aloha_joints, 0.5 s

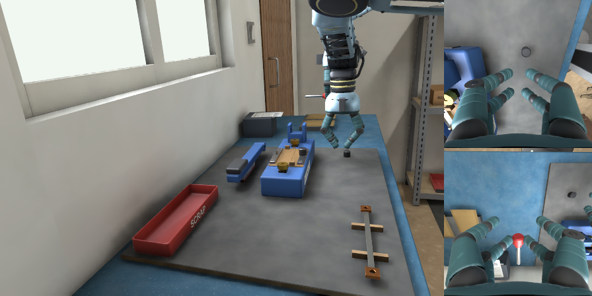R joints 123 36 -127 101 -66 70 128, 483 -162 165, 0 0 -100, -24 97 0, 57, tips 19 -37 131, 19 37 131, -19 16 131, -19 -16 131. L joints 106 18 -119 107 -82 65 -84, 407 37 68, 1 2 -100, -97 -23 -1, 18, tips 19 19 130, 19 -16 129, -19 -14 129, -19 14 129. Torso joints 684. Base. Camera 195 865 336, 56 -77 -30, -82 -56 -10
[1.848, 0.323, -2.072, 1.859, -1.432, 1.126, -1.464, 0.16, 0.019, 0.019, 0.130, 0.019, -0.016, 0.129, -0.019, -0.014, 0.129, -0.019, 0.014, 0.129, 2.153, 0.633, -2.219, 1.771, -1.153, 1.228, 2.243, 0.51, 0.019, -0.037, 0.131, 0.019, 0.037, 0.131, -0.019, 0.016, 0.131, -0.019, -0.016, 0.131, 0.684, 0.000, 0.000, 0.000]

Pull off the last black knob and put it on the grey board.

[1.986, 0.694, -2.120, 1.919, -1.364, 1.219, -1.803, 0.23, 0.019, 0.021, 0.131, 0.019, -0.021, 0.131, -0.019, -0.021, 0.131, -0.019, 0.021, 0.131, 2.156, 0.634, -2.218, 1.771, -1.152, 1.231, 2.242, 0.52, 0.019, -0.037, 0.131, 0.019, 0.037, 0.131, -0.019, -0.001, 0.124, -0.019, 0.001, 0.124, 0.683, 0.000, 0.000, 0.000]
